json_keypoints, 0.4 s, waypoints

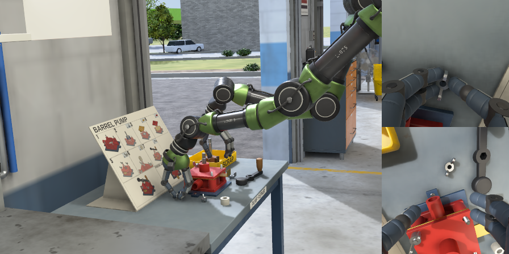R 591 -188 102, -14 5 -99, -88 45 14, 61, tips 0 -40 145, 12 39 147, -12 39 146. L 709 7 18, 0 1 -100, 99 -13 0, 6, tips 0 12 144, 12 -11 146, -12 -13 146. Camera 406 1560 546, 16 -97 -19, -99 -15 -6
{"right": {"points": [607.5, -194.0, 220.9, 626.7, -206.7, 96.3, 555.1, -170.0, 108.1], "thumb": [0.0, -39.8, 145.3], "index": [11.5, 38.7, 146.7], "middle": [-11.5, 38.7, 146.3]}, "left": {"points": [709.4, 6.5, 137.5, 722.0, 5.6, 17.5, 695.9, 9.0, 17.6], "thumb": [0.0, 11.9, 144.2], "index": [11.5, -10.8, 145.8], "middle": [-11.5, -12.5, 146.3]}}

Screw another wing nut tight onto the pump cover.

{"right": {"points": [556.0, -213.2, 181.5, 581.4, -242.4, 60.7, 525.9, -182.0, 62.3], "thumb": [0.0, -40.0, 145.0], "index": [11.5, 39.9, 146.7], "middle": [-11.5, 38.3, 146.3]}, "left": {"points": [708.1, 4.5, 165.6, 718.2, 2.5, 45.7, 698.4, 5.5, 45.6], "thumb": [0.0, -0.9, 138.4], "index": [11.5, -1.1, 141.8], "middle": [-11.5, -0.9, 141.7]}}
